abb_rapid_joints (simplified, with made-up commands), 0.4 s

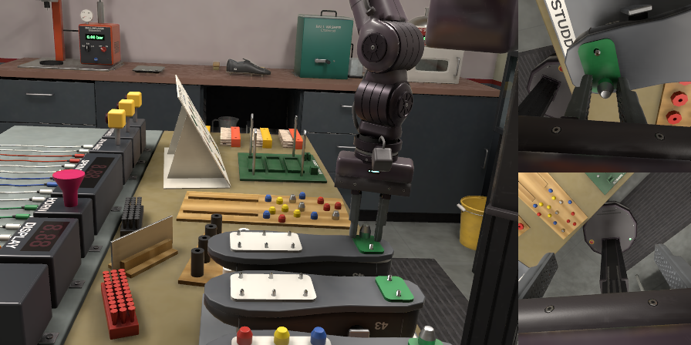R joints 148 11 -101 98 -84 55 174, 376 23 589, 0 0 -100, 0 -100 0, 110. L joints -47 121 -74 113 33 1 -147, 40 561 151, 0 0 -100, 93 38 0, 27. Torso joints 938. Base. Camera -238 1269 487, 54 -78 -32, -81 -58 5
T_ROB_R: MoveAbsJ [147.6,11.4,-100.9,97.7,-83.9,55.4,174.0], v10, fine, tool0;
T_ROB_R: g_MoveTo 110.0;
T_ROB_L: MoveAbsJ [-46.9,120.6,-74.0,112.7,33.3,0.7,-147.4], v10, fine, tool0;
T_ROB_L: g_MoveTo 27.1;
Set_torso [937.7];
Set_base [0.0,0.0,0.0];

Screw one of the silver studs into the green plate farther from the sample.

T_ROB_R: MoveAbsJ [147.7,11.3,-100.9,97.6,-84.0,55.6,173.9], v10, fine, tool0;
T_ROB_L: MoveAbsJ [-36.3,119.7,-79.2,113.2,27.2,2.3,-99.4], v150, fine, tool0;
Set_base [0.1,0.1,0.0];
